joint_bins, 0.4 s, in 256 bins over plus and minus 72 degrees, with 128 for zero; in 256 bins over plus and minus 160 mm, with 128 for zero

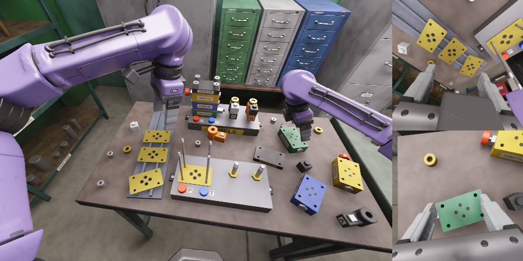R joints 98 48 85 88 -55 -138 -5, 565 -343 75, 3 -47 -88, -100 -6 0, 77. L joints 121 29 81 90 -7 -141 59, 462 126 200, -12 18 -98, -84 -55 1, 78. Torso joints 643. Base. Camera 129 6 518, 67 5 -74, 8 -100 0

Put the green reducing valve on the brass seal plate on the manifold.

135 117 115 109 146 124 152 210 114 122 122 123 104 130 97 211 127 128 128 128
